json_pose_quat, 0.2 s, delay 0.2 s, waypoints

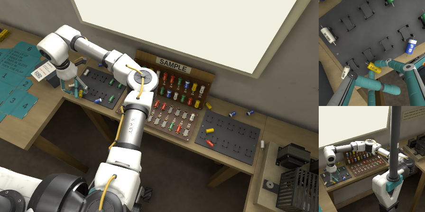R 514 177 18, 0 1 -100, -95 -32 0, 40, tips 0 53 154, 12 6 199, -12 5 200. Base. Camera 95 -335 873, 45 13 -88, 24 -97 -2
{"arm": {"position": [0.514, 0.177, 0.018], "rotation": [0.001, -0.812, 0.584, 0.004], "gripper": 0.040, "thumb": [0.000, 0.053, 0.154], "index": [0.012, 0.006, 0.199], "middle": [-0.012, 0.005, 0.200]}, "base": [0.000, 0.000, 0.000]}

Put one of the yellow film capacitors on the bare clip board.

{"arm": {"position": [0.509, 0.155, 0.048], "rotation": [0.003, -0.844, 0.536, 0.001], "gripper": 0.025, "index": [0.004, 0.005, 0.197], "middle": [-0.003, 0.004, 0.197]}}
